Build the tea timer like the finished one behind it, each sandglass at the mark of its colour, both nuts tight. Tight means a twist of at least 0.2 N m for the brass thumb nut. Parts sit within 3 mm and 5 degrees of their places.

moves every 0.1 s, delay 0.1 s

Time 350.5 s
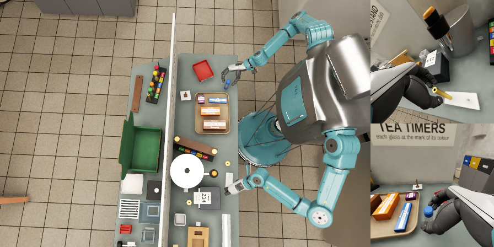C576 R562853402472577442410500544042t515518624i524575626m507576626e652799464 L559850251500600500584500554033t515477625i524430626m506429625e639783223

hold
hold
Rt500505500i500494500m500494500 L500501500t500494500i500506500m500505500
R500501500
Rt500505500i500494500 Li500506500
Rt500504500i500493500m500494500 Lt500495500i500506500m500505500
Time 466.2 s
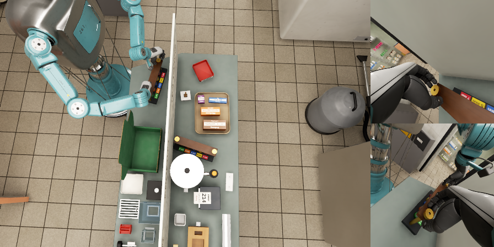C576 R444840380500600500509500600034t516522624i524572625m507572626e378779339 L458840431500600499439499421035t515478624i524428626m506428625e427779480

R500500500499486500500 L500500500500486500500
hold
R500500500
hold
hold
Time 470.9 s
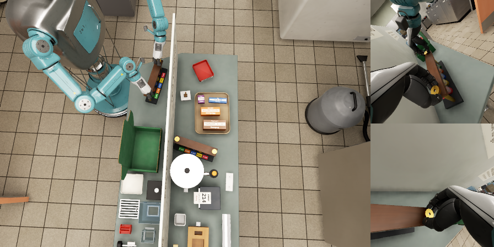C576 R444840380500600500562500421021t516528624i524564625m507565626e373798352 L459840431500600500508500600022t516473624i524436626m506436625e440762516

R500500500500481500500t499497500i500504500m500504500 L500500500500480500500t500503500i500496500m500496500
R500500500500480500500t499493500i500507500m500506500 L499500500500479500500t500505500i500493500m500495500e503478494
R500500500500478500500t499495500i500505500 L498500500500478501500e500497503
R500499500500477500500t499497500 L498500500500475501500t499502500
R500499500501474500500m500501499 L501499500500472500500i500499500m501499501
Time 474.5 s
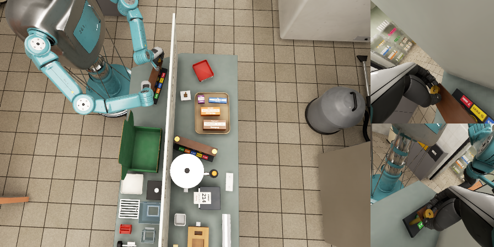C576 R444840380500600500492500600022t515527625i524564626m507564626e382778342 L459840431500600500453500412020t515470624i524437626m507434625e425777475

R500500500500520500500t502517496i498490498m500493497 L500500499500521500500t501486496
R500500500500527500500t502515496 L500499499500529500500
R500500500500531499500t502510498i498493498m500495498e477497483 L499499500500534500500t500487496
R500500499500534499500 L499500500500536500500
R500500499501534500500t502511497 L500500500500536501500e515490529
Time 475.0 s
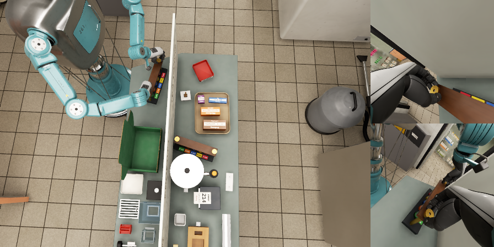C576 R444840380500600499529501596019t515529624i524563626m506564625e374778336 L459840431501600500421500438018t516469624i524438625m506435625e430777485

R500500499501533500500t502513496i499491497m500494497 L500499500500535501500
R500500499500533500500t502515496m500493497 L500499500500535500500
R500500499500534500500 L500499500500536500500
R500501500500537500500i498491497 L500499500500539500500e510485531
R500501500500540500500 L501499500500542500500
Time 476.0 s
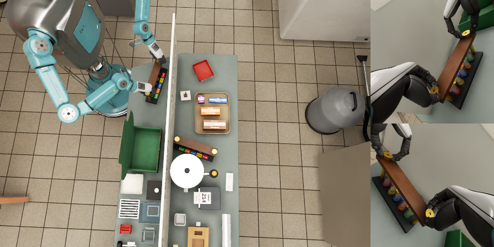C576 R444840380500600500600500492018t514530624i525562626m507564625e363785335 L458840431500600501429500571018t516470624i524439625m506436625e440763515

R500500499499531500500t503510497i498493498m500495498 L501500500499532501500
R500500499499526500500 L501500500500528500500e503475485
R500500499500522500500 L502499500500523499500e501491491
R500500500500520501500 L502499499500520499500e499510503
R500500500499519501500t502511497 L502500499500519500500t498486496i499507498m501506498
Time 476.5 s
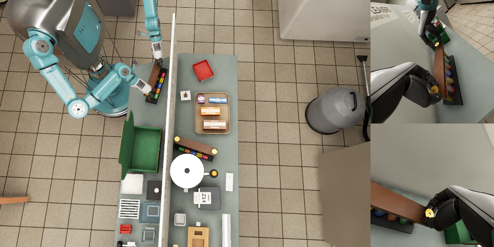C576 R444840380501600500582500442019t515529624i525562626m507564625e369794344 L458840431500600500478500598018t516470624i524439625m506436625e442751512

R500500500499519500500t501510497m499495498 L501499499500520501500e495534511
R499500500500518500500 L501499500500521500500
R499500499500512500500 L501499500499514500500
R499500499500505500500t502511497 L500499499500506500500
Rt502513497i498492498m500494498
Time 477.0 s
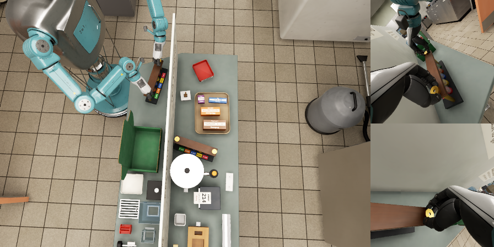C576 R444840380500600500560500420019t515529624i525562626m506564625e374798351 L459840431500600500510500599018t515470624i524439625m507436625e440764516

Rt502514496i498491497
Rt501515496m500493497
Rt501508498i499495499m500496499 Lt499492498i499504499m500504499
Rt500501500i500499500m500499500 L500500499500499500500t500499500i500501500m500501500
R500500500500496501500t500499500i500501500m500501500e500495495 L500500500500496500500t500501500i500499500m500499500
R500500500500490501500t500498500i500502500m500502500 L500499500500491500500t500501500i500498500m500498500
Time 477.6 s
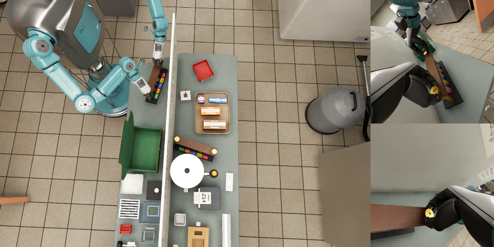C576 R444840380500600500559500420020t516529624i525563626m507564625e374798352 L459840431500600500510500599020t515472625i524439626m507435625e440764516

R500500500500485500500t500498500i500502500m500503500 L500500500500486500500t500501500i500497500m500497500
R499500500500481500500t500498500i500503500m500503500 L500500500500480500500t500502500i500497500m500497500
R499499500500478500500t499494500i499508500m500505500 L500500500500477500500t500506500i500491500m500495500e503481498
R500499500500475500500t499496500i499506499 L498500500500475501500i500491500e500499505
R500499500501473500500m500503500 L498500500500473501500t501504500i500494500
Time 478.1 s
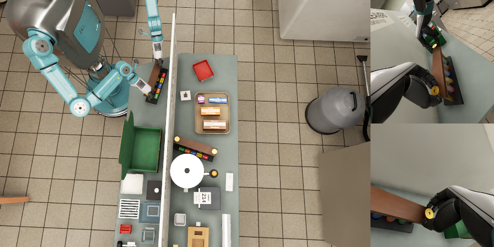C576 R443840380500600499581500442030t516524624i524569626m507569625e370794345 L459840431500600500479500598030t514476625i524432626m507430626e441756515

R500499500501471500500 L501500500500469500500t501501500
R500500500500467500500m500501500 L502499499500464500500i500501500m499500500
R500500500500462500500 L501499499499459499500
R500500499501457500500e490474480 L501499499499455499500
R500499499501456500500 L500499499499453499500
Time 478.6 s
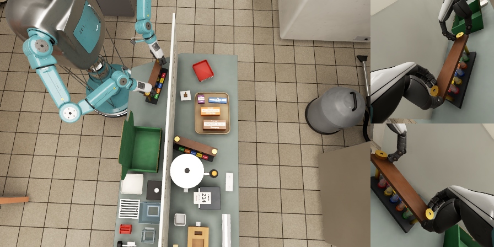C576 R444840380500600499600500498034t515522624i524571625m507571625e363786335 L458840431500600500426500567034t515478625i524429626m506429626e439767518

R500500498501456500500 L500500499500453500500e494518469
R500500499500458500500 L500501500500456500500
R501499499500462500500 L500501500501459500500
R501499500500464500500 L499501500501462500500e491509466
R501500500501466500500 L499500500501465500500e492503467
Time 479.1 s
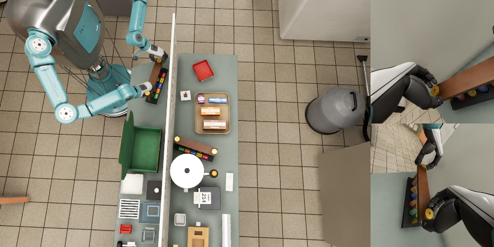C576 R444840380500600499575501566034t515522624i524571625m507571625e365775330 L459840431500600500400500495034t515478625i524429626m506429626e435777504

R501500500501466500500 L500500499500466500500
R500500501500465500500 L500501499500464500500
R500500501500463500500 L500501500500462500500e486505466
R500501500500460500500 L500501500500459500500
R501500500500462500500 L501500500500461500500e486495464
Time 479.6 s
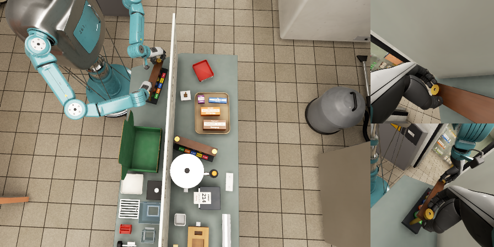C576 R444840380500600500522500598034t515522624i524571625m507571625e374776336 L459840431500600500425500434034t515478625i524429626m506429626e430780487

R500500501500469500500 L500501500501468500500
R500500500500479500500 L500500500501479500500
L499500500500491500500
hold
R500500500499500500500
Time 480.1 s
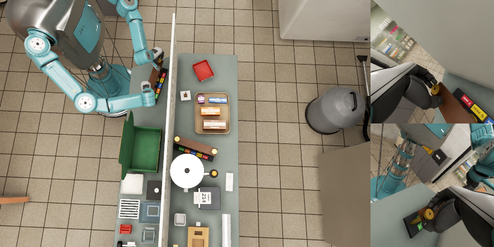C576 R444840380500600501482499598034t515522624i524571625m507571625e385777344 L458840430500600500457500410034t515478625i524429626m506429626e424778474

hold
Rt500503500i500499500m500498500 Lt500497500i500503500m500503500
Rt500505500i500496500m500495500 L501500500t500494500i500506500m500505500
Rt500505500 L502500499m500505500
R501500500500501500500t500505500i500496500m500495500 L502500499t500495500i500506500m500506500
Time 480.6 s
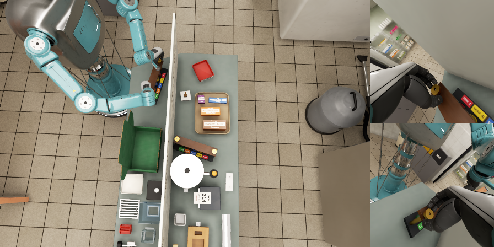C576 R444840380500600500482500598028t515525624i524569625m507569625e385777344 L459840430500600500457500410027t515474625i524433626m506432626e424778474

Rt500504500i500496500m500495500 L502500499500501500500t500495500i500506500m500506500
R500501500500501500500t500504500i500496500m500495500 Lt500495500i500501500m500501500
R500501500500502500500t500504500i500496500m500499500 L501500499500502500500t500498499i499503499m500502499
R500500499500503500500t500504499i500499500m500499499 L500500499500503500500t501493498i499505499m500504498
R500500499500504500500t501509497i499498499m500497498 L500500500500505500500t501487496i499509498m500508497
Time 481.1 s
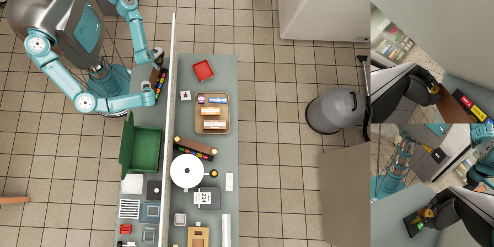C576 R444840380500600500484500599021t515529625i524565626m507565626e385777343 L459840430500600500455500411021t515471625i524435626m506435626e424778474

R500501500500508500500t501513496i499495498m499493497 L500500500500509500500t501485495i499510497m500509496
R500500500500514500500i499494498 L500500499500515500500t501484495i498510497m500509497e509498513
R499500500500522500500t502513496i499493498m499493497 L500500499500523500500t501489497i499507498m500507498
R499500500500528500500m500493498 L500499499500530500500t501489497
R499500500500533499500e475496481 L500499500499534500500t501487497i499507498m500508497
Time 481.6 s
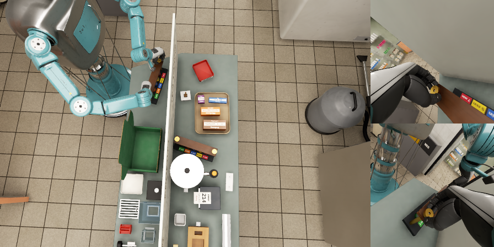C576 R444840380500600499510501599018t515531624i524565625m506563625e380777340 L459840430500600500432500426019t515470624i524437626m506436626e427778480

R500500500501535499500t502514496i499493498 L500500500499537500500t501485496i498508498m500509497
R499500500501535500500 L500500500500537500500t501484495i498508497m500509496e514490531
R500500500501534500500 L500500499500535500500
R500501500500534500500 L500499500500534500500t501486496i499507498m500507497
R499500501500535500500 L500499500500535500500t502488497i499505499
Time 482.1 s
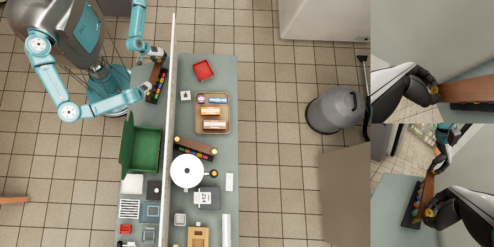C576 R444840380500600500565500576018t515531624i524565625m506563625e368775332 L459840430500600500402500481018t515470624i524438625m506436625e435775495

R499500501500536501500 L501499500500538500500m500506498e510486531
R500501501501538500500 L501499500500540500500
R500501501500542500500 L501499500500543501500t501485496i499506498m499507498
R500500501500545500500 L501500500500546501500t501484495i499507498m499508497e505482528
R501500500500545500500 L501500500499545500500t501483495
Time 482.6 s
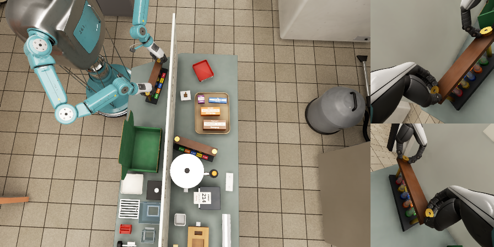C576 R443840380500600500598500518018t514531624i524565625m506563625e363778331 L459840431500600501414499551019t516471625i524438626m506437626e439768511

R501500500500543500500t504514496m500493497 L501500500499543500500e505475511
R501500500500537500500 L501500500500538501500
R501500500500531500500 L501500500500532501500
R501500500500527500500 L501500500500527500500t501485496m500507498
R501500500499524500500 L502500500500524500500t500486496i499506498m500506498e501491492
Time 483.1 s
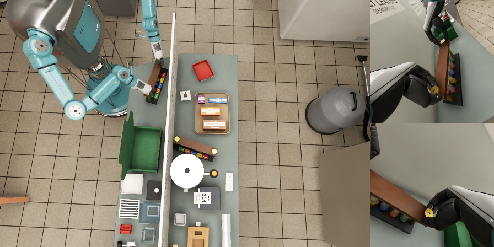C576 R444840380500600501589500454018t515531624i524564625m506563625e367789339 L459840431500600500466499594018t516471624i524438626m506437625e441756515

R501500500499522501500 L502500499500522500500t500488497i499505498m500505498e498515505
R501501501500521501500 L501500499499521500500t500486496i499506498m500506497
R500501501500521501500 L501500500499522500500t500484495i499507498
R500500500500518501500 L501500500500520500500t500483495m500507497
R500501500500511501500 L500500499500512500500
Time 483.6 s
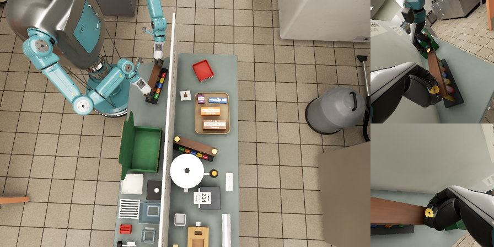C576 R444840380500600500565500424018t515531624i524565625m506563625e373795348 L459840431500600500505500600019t516471625i524438626m506437625e441761515

L500500499
hold
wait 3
Rt502510498i499495499m500496499 Lt499489497i499505498m500504498
R501500500500498500500t501502500i500499500m500499500 L501500499500498500500t500497500i500501500m500501500
R500500500500493500500t500499500i500501500m500501500e498495493 L501499499500493501500t500501500i500499500m500499500
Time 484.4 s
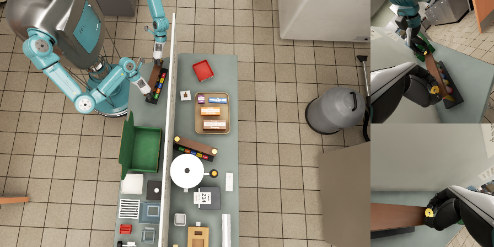C576 R444840380500600500560500420018t515531624i524565625m506563625e375796350 L459840431500600500511500599019t516471625i524438626m506437625e440764515

R500500500500488500500t500499500i500502500m500501500 L501499499500487501500t500501500i500498500m500498500
R501500500500482500500t500498500i500502500m500502500 L501500499501482500500t500501500i500498500m500497500
R500500500500478500500t500498500i500503500m500503500 L500500500501478500500t500501499i500497500m500497500e503479498
R500500500500476500500t500494500i500505500m500507500 L498500500500476500500t499506499i500492500m500494500e501491502
R500500500500474500500i500503500m500507500 L498500500500474500500e498509509
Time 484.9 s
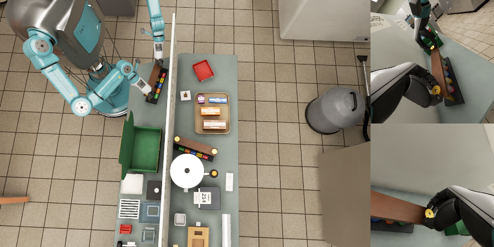C576 R444840380500600500578500437024t515527625i524567625m506566625e371792345 L460840431500600501487499599025t516474625i525435626m506434625e441757515

R500499500500472500500i500502500m500504500 L499500500500471500500t499503500i499495500m500496500
R499499499500469500500 L501500500500468500500
R499500499501466500500 L501499499499465500500
R500500499501463500500 L501499499499461499500
R500500499501460500500e494476484 L501499499499459499500e496519484
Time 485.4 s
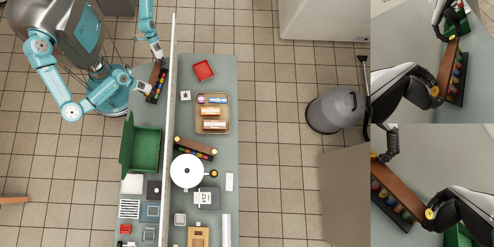C576 R444840380500600500599500485034t515523625i524571625m506572625e364785335 L459840431499600501438499579035t515478624i524428626m506429625e439766518

R500500499500459500500 L500500499500459500500
R500500499500461500500 L500500500500460500500
R501500499501463500500 L500500500500462500500
R501499500501466500500 L500500500500465500500e494510471
R501499500500468500500 L500501500501468500500
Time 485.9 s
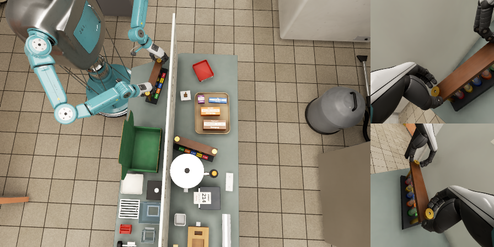C576 R443840380499600500585501552034t515522625i524571625m506572625e364774330 L459840430500600499402500519034t515478624i524428626m506429625e437775507

R500500500500469500500 L500501500501470500500
R500500500500470500500 L500501500501470500500e493503472
R500500501500469500500 L500500500500470500500
R500501501500468500500 L500500499500468499500
R500500501500466500500 L500501500500466500500
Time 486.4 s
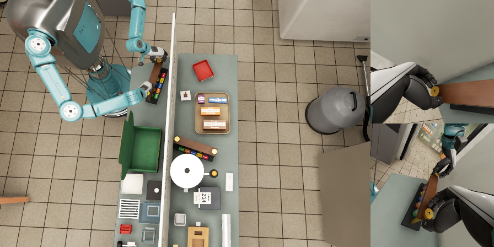C576 R444840379500600500545501589034t515522625i524571625m506572625e371774333 L459840430500600500407500464034t515478624i524428626m506429625e433778493

R500501500500463500500 L500501500500463500500e485502466
R501500500500462500500 L500501500501463500500
R501500500500468500500 L500500499501469500500e486493470
R500500500500477500500 L500500500500478500500
R499500500499488500500 L500499500500489499500
